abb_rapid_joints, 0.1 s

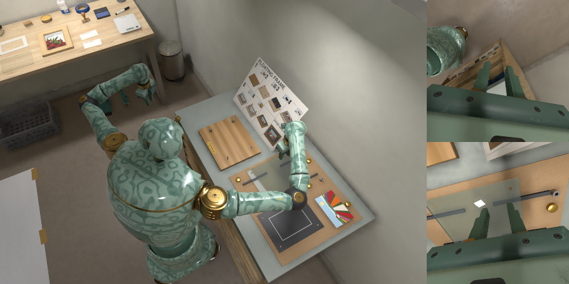R joints 90 59 -66 91 132 -131 20, 532 -378 85, -2 1 -100, 85 -53 -2, 34. L joints 97 74 -69 110 142 -132 5, 452 389 125, 1 0 -100, 98 18 1, 28. Torso joints 240. Base. Camera -185 -437 1201, 46 30 -84, 52 -85 -2
T_ROB_R: MoveAbsJ [90.1,59.2,-66.5,91.1,132.5,-130.6,19.8], vmax, fine, tool0;
T_ROB_R: g_MoveTo 34.0;
T_ROB_L: MoveAbsJ [96.7,73.7,-69.3,110.4,142.0,-131.7,5.1], vmax, fine, tool0;
T_ROB_L: g_MoveTo 27.6;
Set_torso [240.1];
Set_base [0.0,0.0,0.0];

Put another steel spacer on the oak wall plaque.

T_ROB_R: MoveAbsJ [88.2,62.5,-63.2,83.9,129.7,-130.6,8.6], vmax, fine, tool0;
T_ROB_L: MoveAbsJ [96.8,73.7,-69.3,110.4,142.0,-131.7,5.2], vmax, fine, tool0;
Set_base [0.2,0.1,0.0];
